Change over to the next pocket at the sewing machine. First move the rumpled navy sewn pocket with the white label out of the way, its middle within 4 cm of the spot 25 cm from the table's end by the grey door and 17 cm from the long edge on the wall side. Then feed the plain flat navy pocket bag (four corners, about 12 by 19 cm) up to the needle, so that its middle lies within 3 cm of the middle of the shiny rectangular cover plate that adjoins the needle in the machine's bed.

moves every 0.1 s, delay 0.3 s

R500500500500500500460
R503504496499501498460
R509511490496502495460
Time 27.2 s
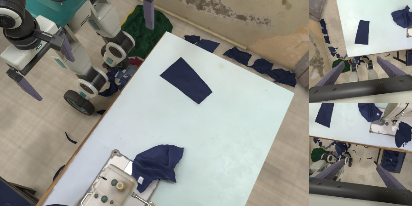C567 R433664338500600500450500413128e358605332 L504665398500600500450500414128e520604471

R516519483494503492460
R521524476492504489465
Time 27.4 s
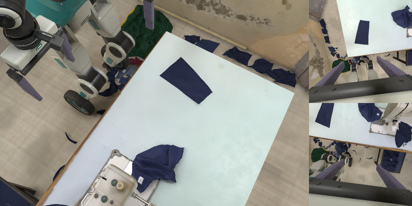C567 R433664338501600500450500413124e358605332 L504665398500600500450500414128e520604471

R524525475491504488500e505562490
R525524477491504489500
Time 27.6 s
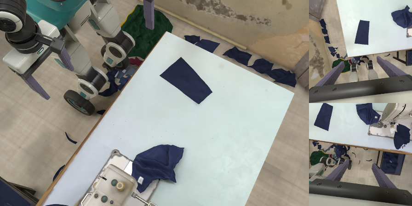C567 R435667335505600496449499414081e358608332 L504665398500600500450500414128e520604471

R524523478491505489500
R528522476490505487500
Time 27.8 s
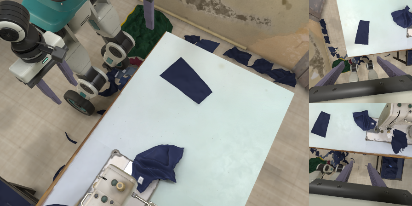C567 R440672329514599490446499416056e357617330 L504665398500600500450500414128e520604471

R532524474489505487500
R535525474490505488500e508523502
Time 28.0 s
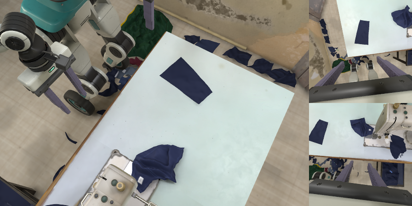C567 R446678324522596484443499418056e359630329 L504665398500600500450500414128e520604471

R538524475492504490500e517533501
R541524477494503492500e528540502
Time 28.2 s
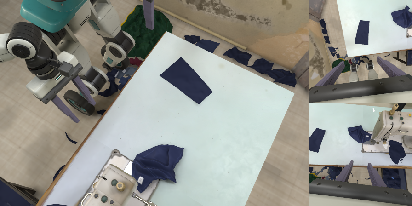C567 R452683319530592476440499420056e360639329 L504665398500600500450500414128e520604471

R544524478496502494500e536541503
R546522480497501496500e540536504
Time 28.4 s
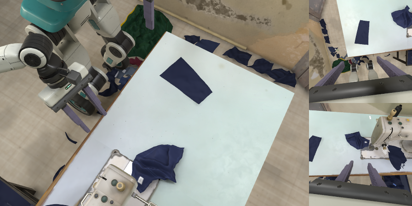C567 R460689314537588469437499422056e361644330 L504665398500600500450500414128e520604471

R547521481497501496500e542530505
R546519483496501496500e540523506
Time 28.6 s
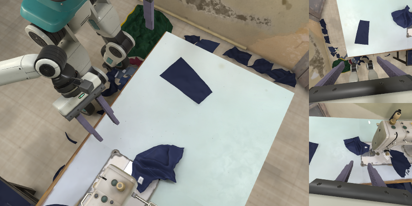C567 R470694309540585465435499424056e368653330 L504665398500600500450500414128e520604471

R543516485497501497500e537518507
R534512488497501497500
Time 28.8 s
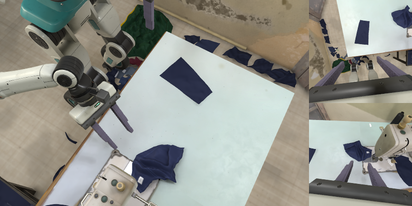C567 R480699305542583464435500424056e377661331 L504665398500600500450500414128e520604471

R525509492
R515506494499500498500
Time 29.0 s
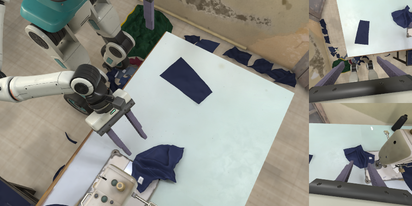C567 R490703302544581461434500425056e386667333 L504665398500600500450500414128e520604471

R508503496
R504501498
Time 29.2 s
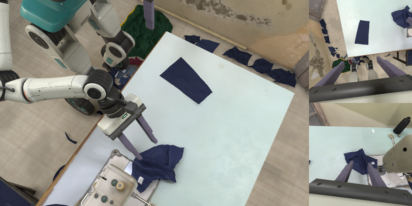C567 R497706300545580460434500425056e393669334 L505665398500600500450500414128e520604471

hold
hold
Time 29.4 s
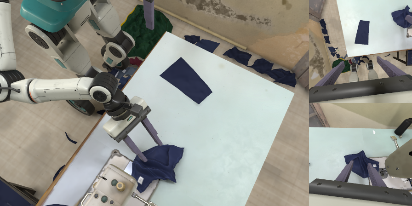C567 R500707298546579459434500425056e396670335 L505665398500600500450500414128e520604471

hold
R502507496 L504494507
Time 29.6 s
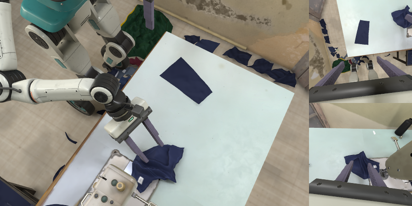C567 R501707298546579459434500425056e397670335 L504665398500600500450500414128e520604471

R505515491499501500500 L509487515
R507520490 L514480522
R506522490e503499499 L516476527
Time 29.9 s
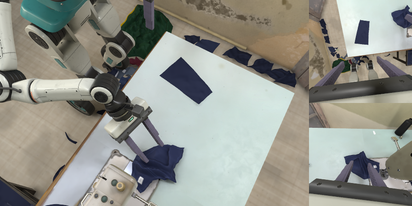C567 R501707298546579459434500425056e397670335 L504665398500600500450500414128e520604471

R504522492e502498499 L517475529
R502520494500500499460 L517475529
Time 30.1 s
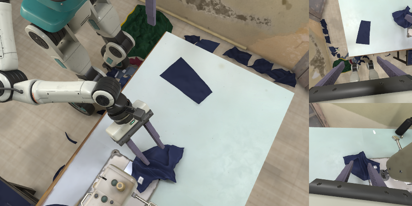C567 R502710296546579459433500426056e398671336 L506662401500600500450500414128e521603475

R502519497500500500460 L517475528
R501516498500500500460 L516477527e500487525
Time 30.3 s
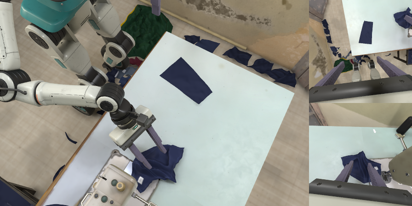C567 R503715294546579458433499426056e399671336 L510657407500600500450500414128e523601481

R500509499 L513481521e496483521
L509487515e497489515
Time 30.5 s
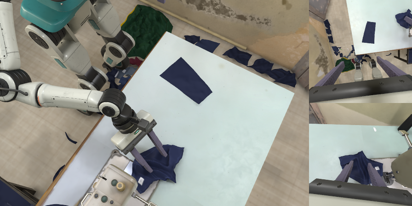C567 R504721292546579458433500426056e400672336 L514650415500600500450500414128e524598490

R499500500500500500490 L505493508
R500499500500500500491
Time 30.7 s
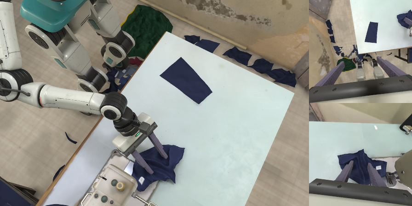C567 R504723292546579458433500426056e400672337 L517646420500600500450500414128e524596493

R500500500500500500490
R500500500500500500490
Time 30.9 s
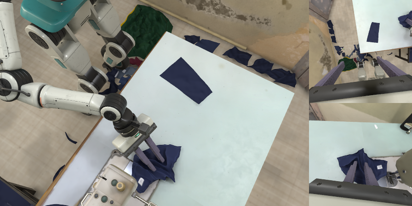C567 R504724292546578458433500426018e400673337 L519643423500600500450500414128e523594496

R500500500500500500490
R500500500500500500490
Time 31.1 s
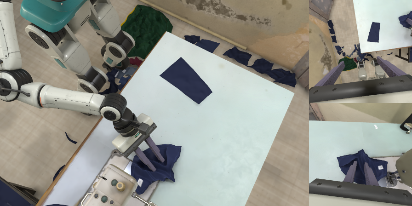C567 R504724292546578458433500426029e400673337 L519642424500600500450500414128e523593497

R500500500500500500490
R500499500500500500490
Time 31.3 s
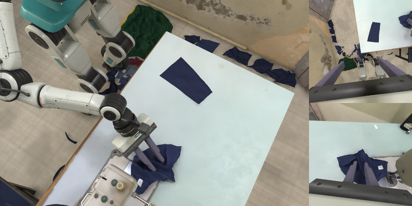C567 R504724292546578458433500426025e400673337 L519642424500600500450500414128e523593497

R502491503500500500490
R504481506500500500495
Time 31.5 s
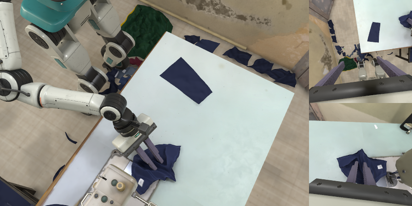C567 R504724292546578458433500426019e400673337 L519642424500600500450500414128e523593497

R507471509500500500495
R511464512
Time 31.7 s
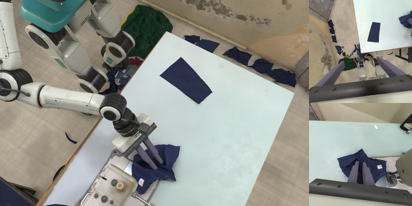C567 R504723292546578458433500426009e400672337 L519642424500600500450500414128e523593497

R514463514
R516466514e521495500
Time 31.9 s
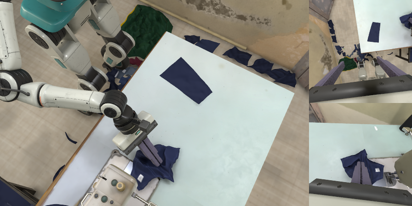C567 R505720294546578458433500426002e400671336 L519642424500600500450500414128e523593497

R513474511
R509483508
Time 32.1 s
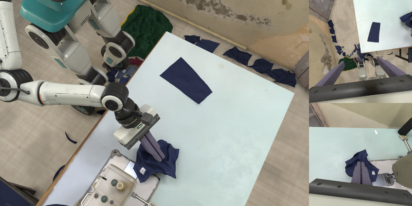C567 R507712296546578458433500426002e402670335 L519642424500600500450500414128e523593497

R505491504
hold
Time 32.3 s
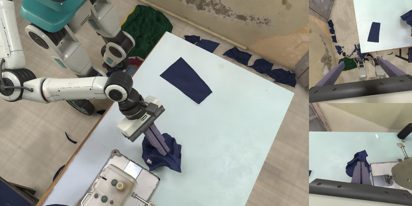C567 R510704299546578458433500426002e406668335 L519642424500600500450500414128e523593497

hold
hold
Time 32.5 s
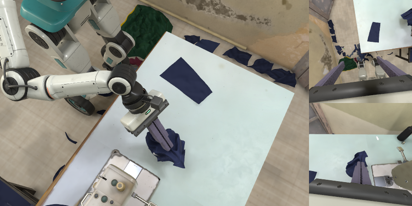C567 R512700301546578458433500426002e409667335 L519642424500600500450500414128e523593497

hold
hold
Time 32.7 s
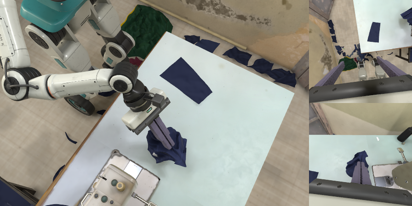C567 R513699302546578458433500426002e410667335 L519642424500600500450500414128e523593497

hold
hold
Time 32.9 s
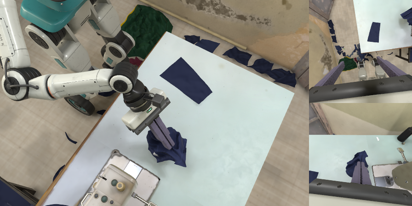C567 R513699302546578458433500426002e410667335 L519642424500600500450500414128e523593497

hold
hold
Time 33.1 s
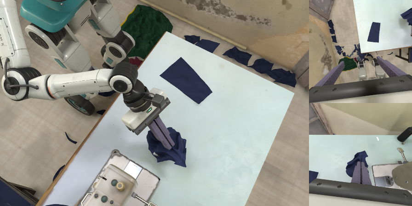C567 R513699302546578458433500426002e410667335 L519642424500600500450500414128e523593497

hold
hold
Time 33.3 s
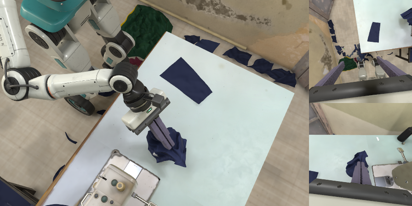C567 R513699302546578458433500426002e410667335 L519642424500600500450500414128e523593497

hold
R509500505500499500500e507496499
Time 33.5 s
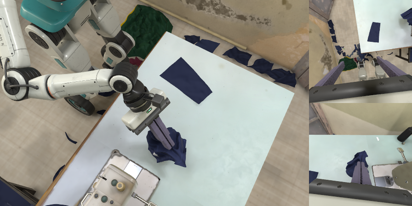C567 R513699302546578458433500426002e410667335 L519642424500600500450500414128e523593497

R520501510500498500500e514493499
R530502515499496499500
R538502519499495499500e527494506
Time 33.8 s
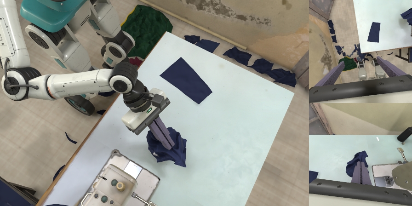C567 R513699302546578458433500426002e410667335 L519642424500600500450500414128e523593497

R543502521499495499500e531491508
R545501522499494498500e532488508
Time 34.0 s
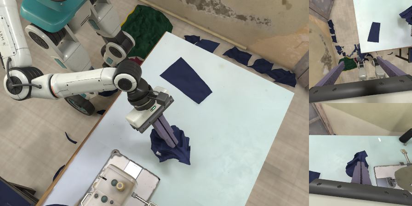C567 R517700304547578459434500425002e413666335 L519642424500600500450500414128e523594497

R545503523499494498500e532487510
R544505523499494498500e532488513
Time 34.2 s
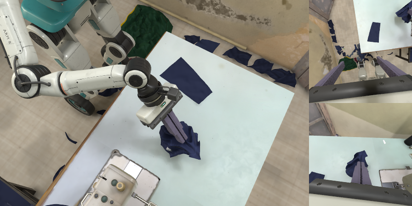C567 R525700308549578460437500422002e419664336 L519642424500600500450500414128e523594497

R542510522499493498500e529490515
R537516519499494498500e526494517
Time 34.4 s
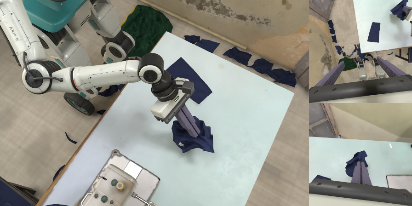C567 R535701313551577462441500420002e426662338 L519642424500600500450500414128e523594497

R529522515e522495517
R522525512500499499500e520498518
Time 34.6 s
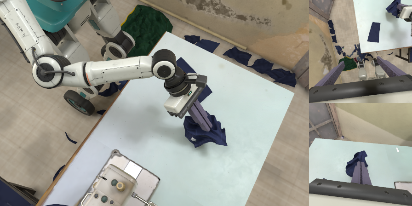C567 R545702318554576464444500417002e434659342 L519642424500600500450501414128e523593497

R517528509e517501518
R513530507e515501517
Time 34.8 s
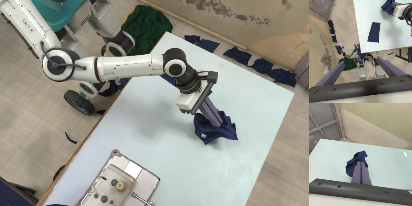C567 R555706324557575466448500414002e443657348 L519642424500600500450501414128e523594497

R509526505e512501515
R506520504500499500540
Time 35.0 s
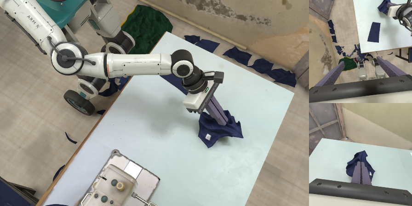C567 R558710325557575466449500414002e445656350 L519642424500600500450500414128e523593497

R503512502500499500540
R500505500500500500540
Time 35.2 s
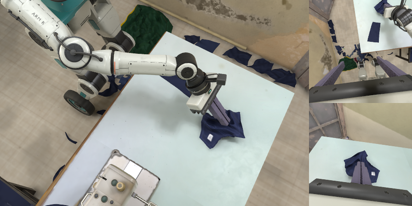C567 R561717327557575466449500414002e448656354 L519642424500600500450500414128e523594497

R499501500500500500540
R500501500500500500533
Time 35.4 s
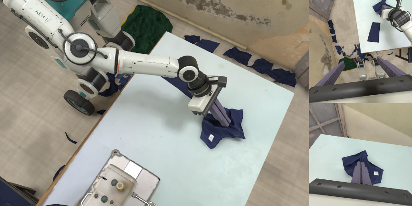C567 R563721328557575466449500414002e451657357 L519642424500600500450500414128e523594497

hold
R500500500
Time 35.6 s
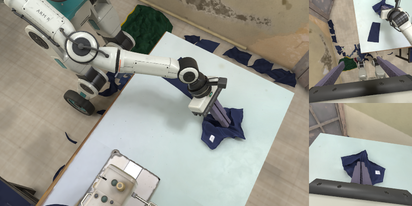C567 R563723328557575466449500414013e451657358 L519642424500600500450500414128e523594497

hold
hold
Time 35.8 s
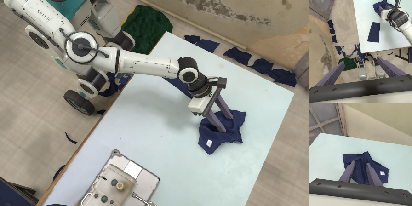C567 R563723328557575466449500414046e451657358 L519642424500600500450500414128e523594497

hold
R496490502
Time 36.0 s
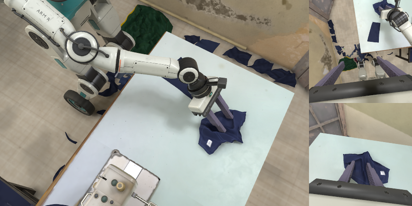C567 R563723328557575466449500414046e451657358 L519642424500600500450500414128e523594497

R492480506500501500490
R485473514500502500490
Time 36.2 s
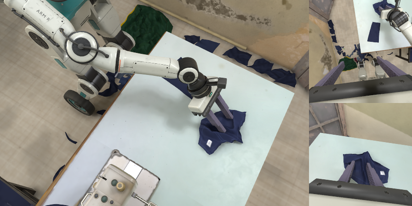C567 R563723328557575466449500414046e451657358 L519642424500600500450500414128e523594497

R478473524501502501484
R473484533501503502500
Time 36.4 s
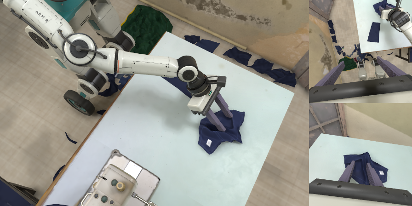C567 R562720329557575466449500414046e450657356 L519642424500600500450500414128e523594497

R471496540501504502500e486510494
R471502543501504502500e490512499
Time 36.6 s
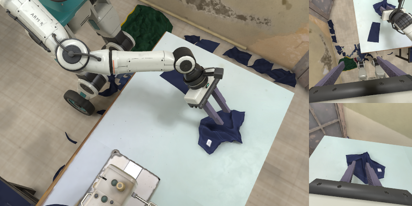C567 R558713333557575465448500415036e446657351 L519642424500600500450500414128e523594497

R471503543502504502500e495504498
R471505543502504502500e499500499
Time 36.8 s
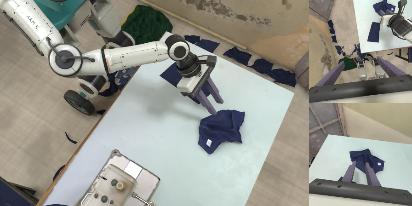C567 R551711340555575464446500416036e442657347 L519642424500600500450500414128e523594497

R473507541501504502500e503496500
R478511534501504502500e504500503
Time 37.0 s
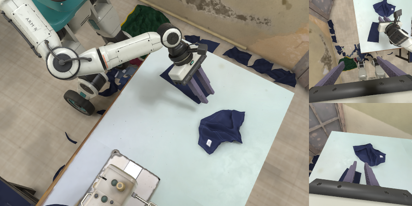C567 R545711350553576463443500418030e439660347 L519642424500600500450500414128e523593497

R483515525501503501500e504501504
R488519517501502501500e504499503
